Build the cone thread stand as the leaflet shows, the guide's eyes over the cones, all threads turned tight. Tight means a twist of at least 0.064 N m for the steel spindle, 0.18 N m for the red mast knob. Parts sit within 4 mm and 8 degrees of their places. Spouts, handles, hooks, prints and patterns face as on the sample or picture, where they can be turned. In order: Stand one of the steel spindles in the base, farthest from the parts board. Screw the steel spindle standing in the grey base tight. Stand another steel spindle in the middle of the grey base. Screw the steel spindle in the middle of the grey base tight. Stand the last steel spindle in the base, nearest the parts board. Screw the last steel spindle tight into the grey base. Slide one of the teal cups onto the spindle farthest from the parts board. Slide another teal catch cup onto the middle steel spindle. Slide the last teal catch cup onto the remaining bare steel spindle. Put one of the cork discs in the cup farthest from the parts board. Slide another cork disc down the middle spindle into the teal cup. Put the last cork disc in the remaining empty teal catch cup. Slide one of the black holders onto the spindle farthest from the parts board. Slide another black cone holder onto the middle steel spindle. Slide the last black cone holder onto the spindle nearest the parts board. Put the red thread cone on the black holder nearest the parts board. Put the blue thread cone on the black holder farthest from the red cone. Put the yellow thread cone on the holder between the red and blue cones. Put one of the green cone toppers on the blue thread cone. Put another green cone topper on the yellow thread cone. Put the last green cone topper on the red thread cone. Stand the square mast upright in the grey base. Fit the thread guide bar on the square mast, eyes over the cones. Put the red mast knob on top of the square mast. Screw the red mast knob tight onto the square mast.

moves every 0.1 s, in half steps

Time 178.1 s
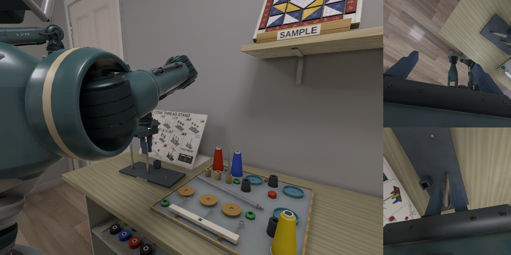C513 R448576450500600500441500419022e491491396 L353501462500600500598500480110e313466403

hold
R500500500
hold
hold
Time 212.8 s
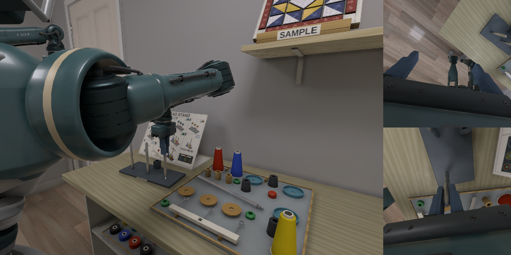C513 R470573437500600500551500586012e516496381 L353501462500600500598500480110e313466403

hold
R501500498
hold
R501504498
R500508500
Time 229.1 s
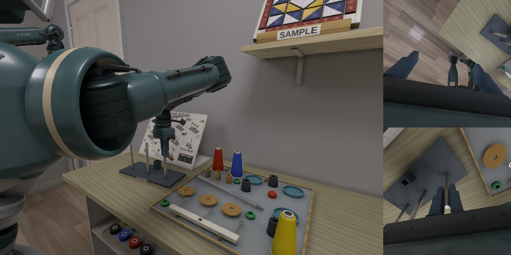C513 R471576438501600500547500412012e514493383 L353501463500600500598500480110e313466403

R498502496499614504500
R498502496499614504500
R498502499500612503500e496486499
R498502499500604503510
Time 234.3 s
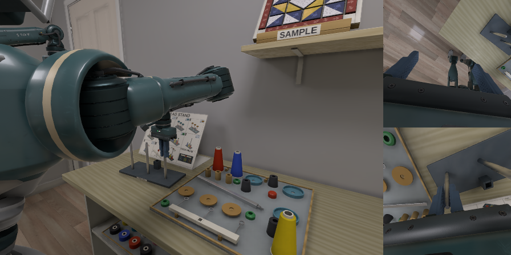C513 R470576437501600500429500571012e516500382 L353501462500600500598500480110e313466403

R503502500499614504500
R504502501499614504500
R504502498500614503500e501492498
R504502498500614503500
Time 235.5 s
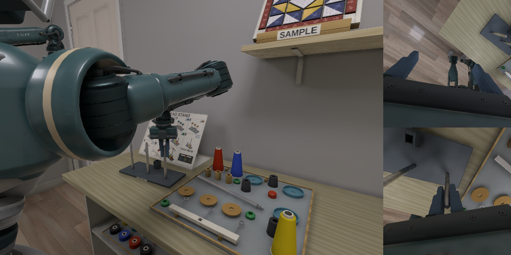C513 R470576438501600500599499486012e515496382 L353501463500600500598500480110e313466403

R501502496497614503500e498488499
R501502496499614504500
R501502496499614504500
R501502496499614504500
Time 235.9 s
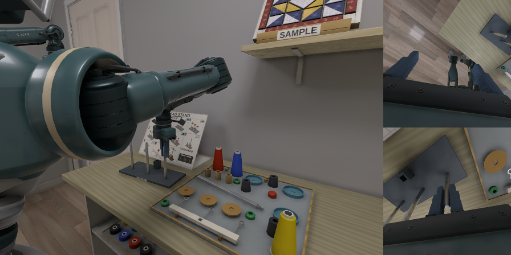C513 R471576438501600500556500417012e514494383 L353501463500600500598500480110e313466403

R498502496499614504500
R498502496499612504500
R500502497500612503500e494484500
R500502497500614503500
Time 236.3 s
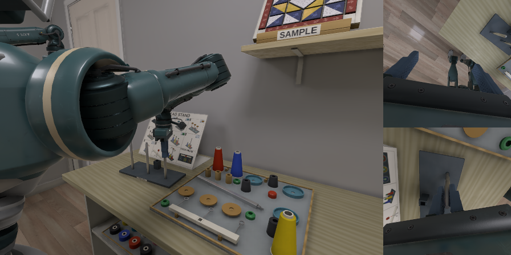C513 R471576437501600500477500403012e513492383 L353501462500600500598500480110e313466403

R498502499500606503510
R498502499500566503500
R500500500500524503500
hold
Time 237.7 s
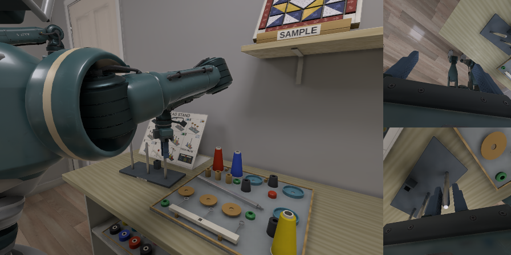C513 R470576437500600500550500413022e515494382 L353501462500600500598500480110e313466403

R502500501501388498500
R500500500501388498500
R500500500500388500500
R500500500500388500500e500502500
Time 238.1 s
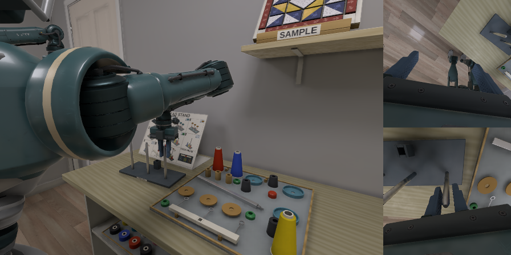C513 R470576437500600500598500479022e515497382 L353501462500600500598500480110e313466403

R502500501503388500500
R500500500503388500500
R500500500501388498500
R500500500501388498500
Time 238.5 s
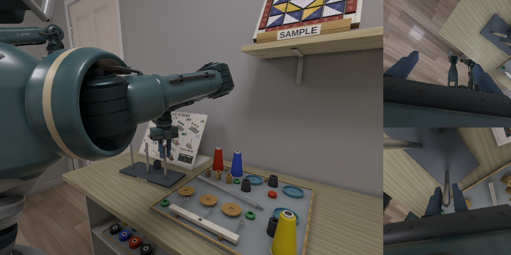C513 R470576437500600500581500558022e516498382 L353501462500600500598500480110e313466403

R500500500500388500500
R500500500500388500500e500502500
R500500500501388498500
R500500500501388498500
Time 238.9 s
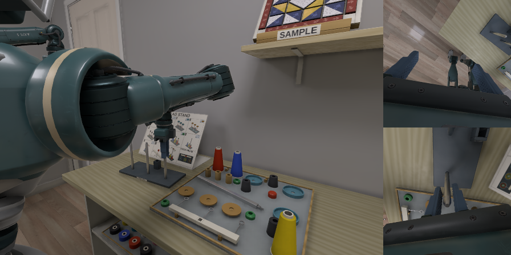C513 R470576437500600500512500599022e516499382 L353501462500600500598500480110e313466403

R500500500501388498500
R500500500500388500500
R500500500500388500500e500502500
R500500500501388498500
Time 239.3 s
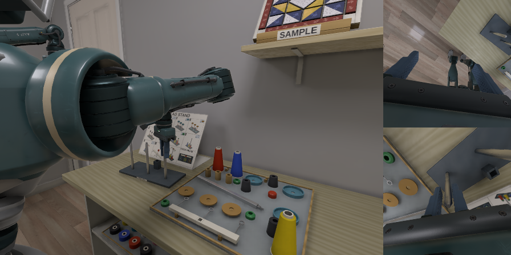C513 R470576437500600500434500575022e517501381 L353501462500600500598500480110e313466403

R500500500503388500500
R500500500501388498500
R500500500501388498500e500500500
R500500500500388500500
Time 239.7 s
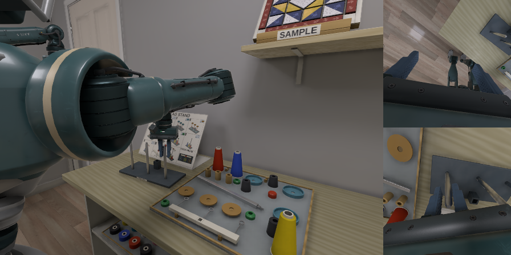C513 R471576437500600500400500502022e517501381 L353501462500600500598500480110e313466403

R500500500500396500500
R500500500500434500500
hold
hold
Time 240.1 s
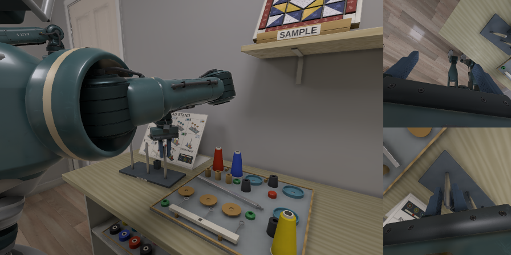C513 R470576437499600500411499454022e517502381 L353501462500600500598500480110e313466403

R500500500501500498478
hold
R500500500500500500500
hold
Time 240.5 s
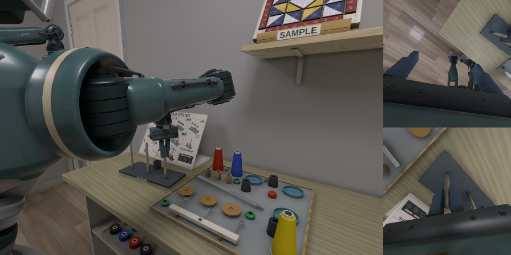C513 R470576437500600500411500454012e517502381 L353501462500600500598500480110e313466403

R502500501500508500500
R502500501499548502500
R502500501499588502500e499496502
R502500501499608502500
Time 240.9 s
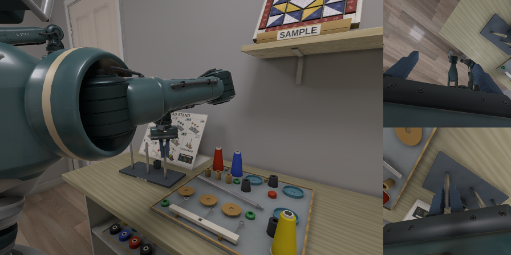C513 R470576437500600500401500485012e517502381 L353500462500600500598500480110e313466403

R502500501499614502500
R502500501497614503500e497490500
R504500501499614504500
R504502501499614504500
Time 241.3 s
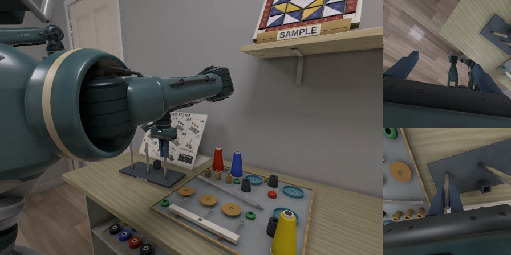C513 R470576437501600500422500563012e516500382 L353501462500600500598500480110e313467403

R504502501499614504500
R504502501500614503500
R506502500500614503500
R506502500500614503500e503492497
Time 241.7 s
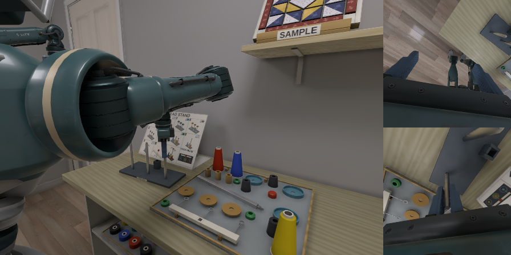C513 R470576437501600500494500600012e516500382 L353501463500600500598500480110e313466403

R506502500500614503500
R505502497500614503500
R505502497500614503500
R505502497499614502500e500490497
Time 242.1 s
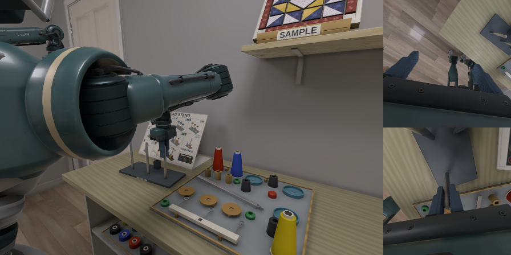C513 R470576438500600500570500572012e516498382 L353501463500600500598500480110e313466403

R504502495499614502500
R504502495499614502500
R504502495499614502500
R502502494499614502500
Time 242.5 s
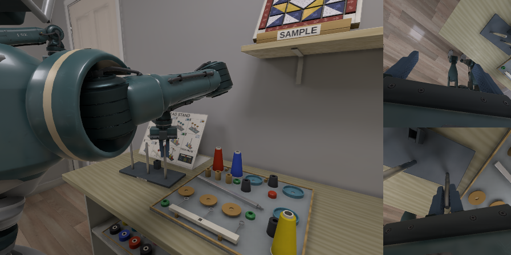C513 R470576438501600500600500497012e515497382 L353501463500600500598500480110e313466403

R502502494497614503500
R500502494499614504500e497486500
R500502494499614504500
R500502494499614504500
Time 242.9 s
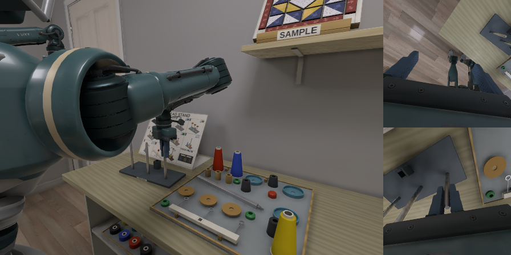C513 R471576438501600500564500424012e514494383 L353501463500600500598500480110e313466403

R498502496499614504500
R498502496499612504500
R498502496499612504500
R497502497500614503500
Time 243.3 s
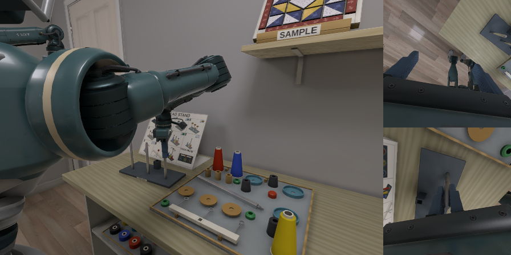C513 R471576437501600500487500401012e514493383 L353501462500600500598500480110e313466403

R498502499500606503510e496490502
R498502499500566503500
R500502500500524503500
R500500500
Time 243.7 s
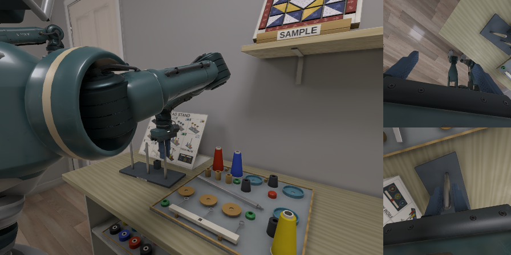C513 R471577437500600500440500420022e513491383 L353501462500600500598500480110e313466403

hold
hold
R500500500501454498500
R500500500501408498500
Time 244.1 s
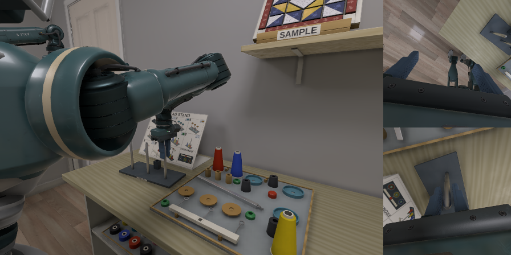C513 R471577437500600500451500413022e513492383 L353501462500600500598500480110e313466403

R500500500501390498500
R500500500501388498500e504508498
R500500500501388498500
R500500500500388500500
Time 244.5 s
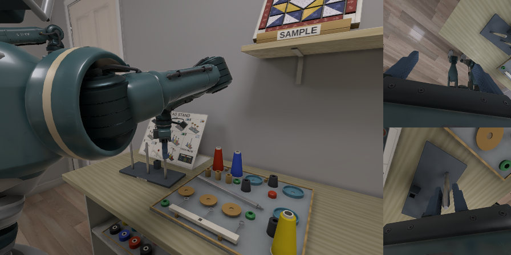C513 R470577437500600500531500405022e514494382 L353501462500600500598500480110e313466403

R500500500500388500500
R502500501503388500500e500502500
R500500500503388500500
R500500500501388498500
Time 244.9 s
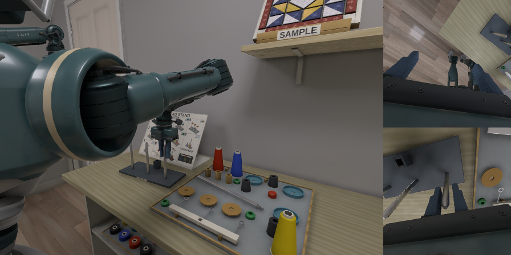C513 R471577437500600500591501459022e515495382 L353501462500600500598500480110e313466403

R500500500501388498500
R500500500501388498500
R500500500501388498500
R500500500500388500500e500502500
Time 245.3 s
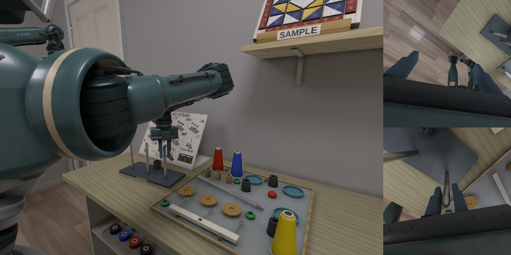C513 R470577437500600500592500540022e516498382 L353501462500600500598500480110e313466403

R500500500500388500500
R500500500501388498500
R500500500501388498500
R500500500501388498500
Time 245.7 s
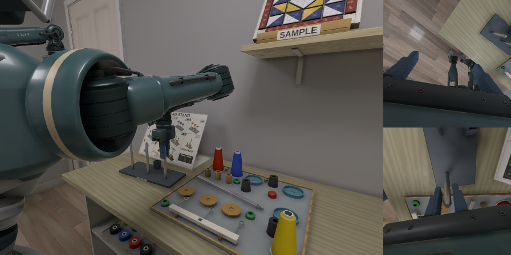C513 R470577437500600500532500595022e516499382 L353501462500600500598500480110e313466403

R502500501502388501500e504506498
R500500500500388500500
R500500500501388498500
R500500500501388498500
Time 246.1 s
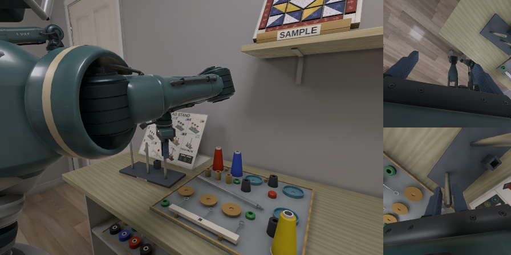C513 R470577437500600500452500587022e517501382 L353501462500600500598500480110e313466403

R500500500501388498500e503502497
R500500500500388500500
R500500500500388500500
R500500500501388498500e501500498
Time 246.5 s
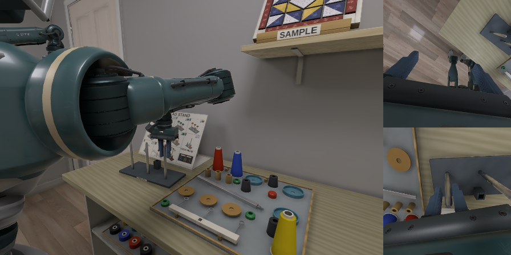C513 R470577437500600500403500523022e517502381 L353501462500600500598500480110e313466403

R500500500501388498500
R500500500501396498500
R500502500500434500500
R500500500500476500500
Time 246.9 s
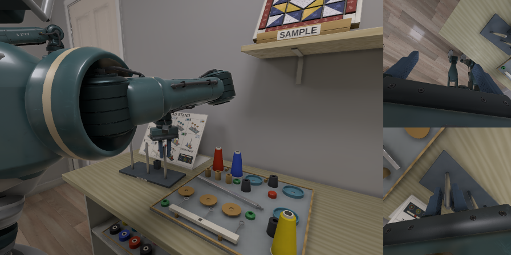C513 R470577437500600500410500455022e517502381 L353501462500600500598500480110e313466403

hold
R500500500500500500478
R500500500
hold
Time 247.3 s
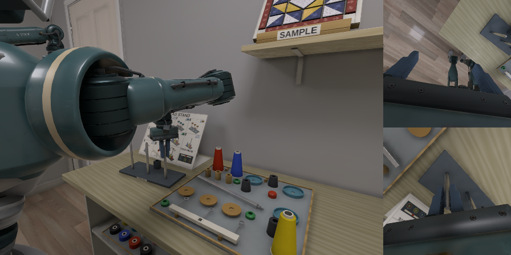C513 R470577437500600500411500454012e517502381 L353501462500600500598500480110e313466403

hold
R502500501500508500500
R502500501500546500500
R502500501499588502500e500494500
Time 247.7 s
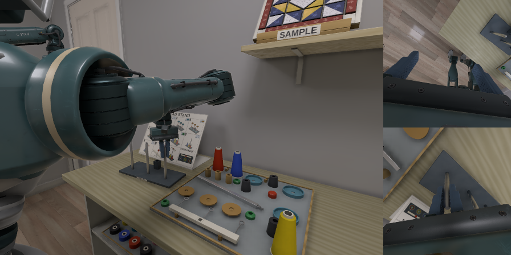C513 R470577437500600500406500466012e517502381 L353501462500600500598500480110e313466403

R502500501499608502500
R502500501499614502500
R503500500499614502500e497492500
R503500500499614504500
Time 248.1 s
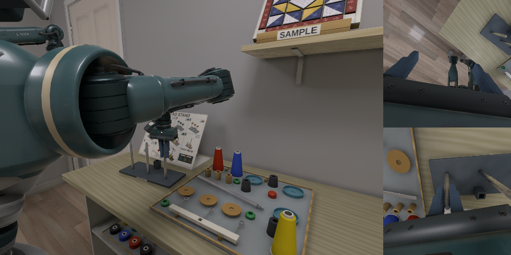C513 R470577437501600500411500545012e516501382 L353501462500600500598500480110e313466403

R504500501499614504500
R504500501499614504500
R504500501500614503500
R506500500500614503500e503492497
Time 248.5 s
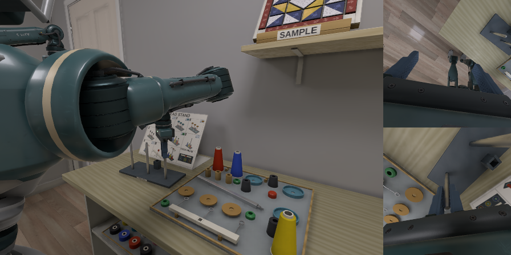C513 R470577437501600500473500596012e516500382 L353501462500600500598500480110e313466403

R506500500500614503500
R504500498500614503500
R505500497500614503500
R505500497500614503500e504494495
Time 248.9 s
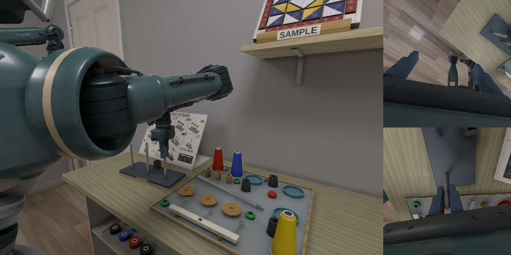C513 R470577438500600500553500585012e516499382 L353501463500600500598500480110e313466403

R505500497500614503500
R504500495499614502500
R504500495499614502500e498488499
R504502495499614502500
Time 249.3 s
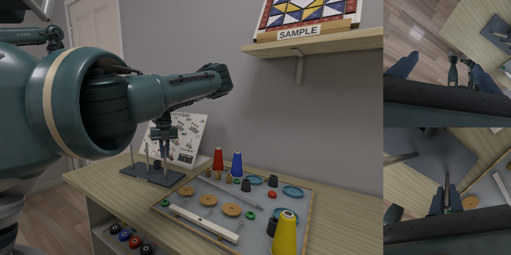C513 R470577438500600500598500518012e515497382 L353501463500600500598500480110e313466403

R503502497497614503500
R503502497497616503500
R501502498499616504500
R503502500499616504500
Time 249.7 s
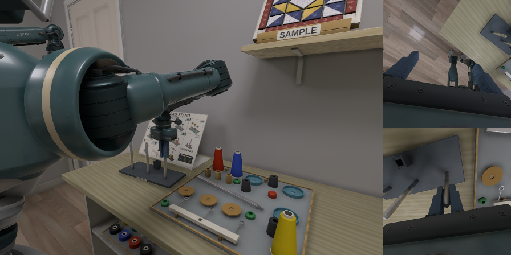C513 R470577437501600500579499439012e515496383 L353501462500600500598500480110e313466403

R503502500499616504500e498488499
R501502498500614503500
R500502497500614503500
R501502498500614503500
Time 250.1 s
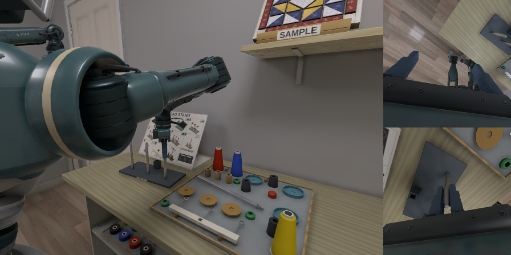C513 R470577437501600499508499400012e513493383 L353501462500600500598500480110e313466403

R504502498500614503500
R501502498500606503510
R498502499500568500500
R498502499500526500500
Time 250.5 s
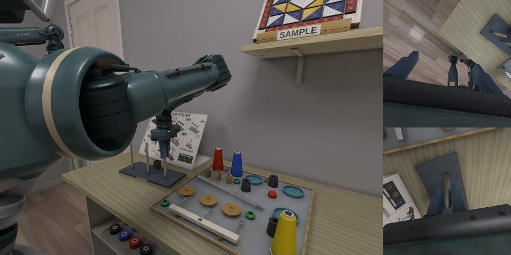C513 R471577437500600500442500419021e513492383 L353501462500600500598500480110e313466403

hold
hold
hold
R514494493500498497500e504488493
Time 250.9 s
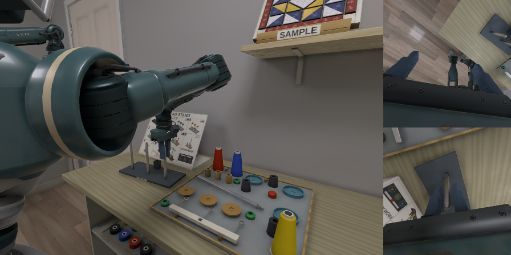C513 R470577437500600500440500420022e514492383 L353501462500600500598500480110e313466403

R530490484500496494500
R549486471499494492500
R567486463498492487500
R585488455496490486500
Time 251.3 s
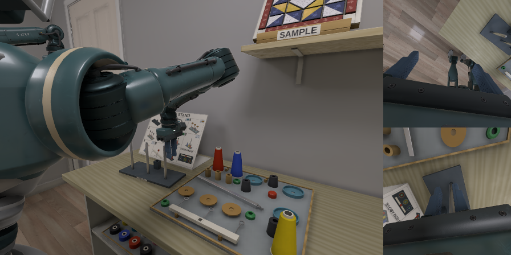C513 R480574432506600500444503417022e518489377 L353501462500600500598500480110e313466403

R596492451496488483540
R603496452496488480540e550516437
R605500456495488482540e551536436
R608504459495488482540e545540436
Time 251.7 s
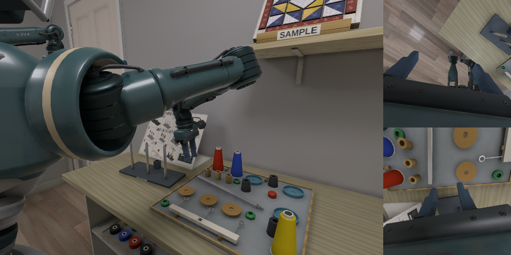C513 R502573421518598498452507413044e529492363 L353501462500600500598500480110e313466403

R608506461495488482540e537540439
R607510466495490482537
R607512469495490482500
R607512471495490482500e519526450
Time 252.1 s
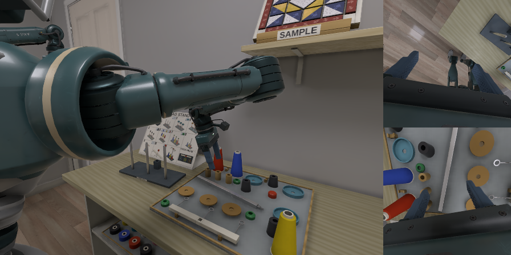C513 R525575414531595496461509408080e536498350 L353501462500600500598500480110e313466403

R609514476495490482500
R612516478492490482500
R611516483492488482500
R608518486492490482500
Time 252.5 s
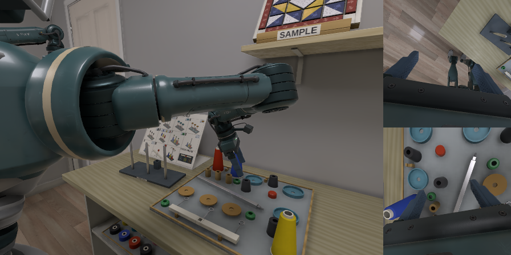C513 R549578409543590494470508405090e538503343 L353501462500600500598500480110e313466403

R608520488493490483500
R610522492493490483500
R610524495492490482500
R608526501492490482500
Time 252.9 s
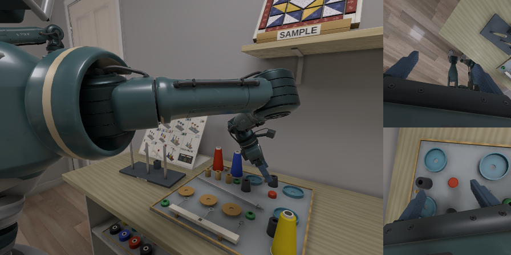C513 R573583406554583492478505403090e539506343 L353501462500600500598500480110e313466403

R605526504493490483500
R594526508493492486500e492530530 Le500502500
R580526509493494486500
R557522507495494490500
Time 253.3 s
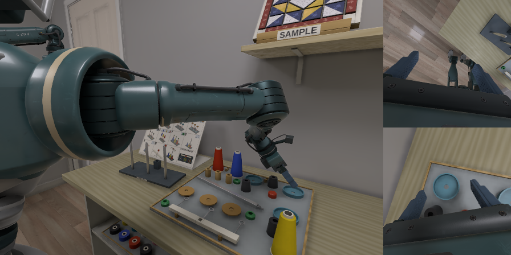C513 R594589407564577490484501401090e537511350 L353501462500600500598500480110e313466403

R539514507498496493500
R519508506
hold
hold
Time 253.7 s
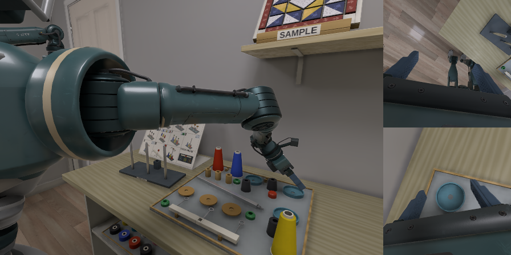C513 R599591408566574490486500401090e536514353 L353501462500600500598500480110e313466403

hold
R497510500500498500500
R494522500498498499500
R496536502
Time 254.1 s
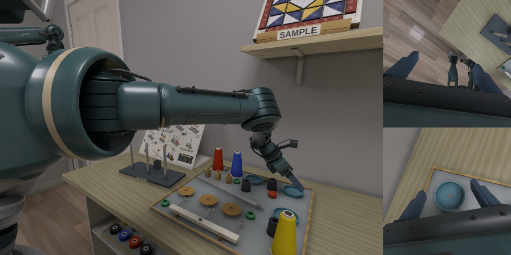C513 R598593408566574491487500401090e535515353 L353501462500600500598500480110e313466403

R497542503
R500538500
R500528500
R498516499
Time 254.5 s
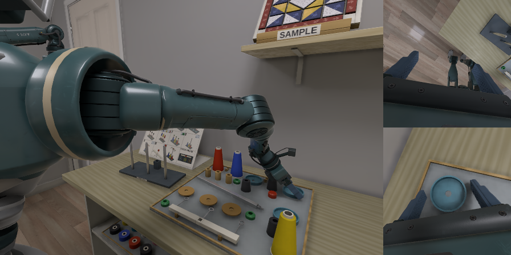C513 R598600408567574491487499401090e533519357 L353501462500600500598500480110e313466403

R499508502
R500504500
R500502500
hold
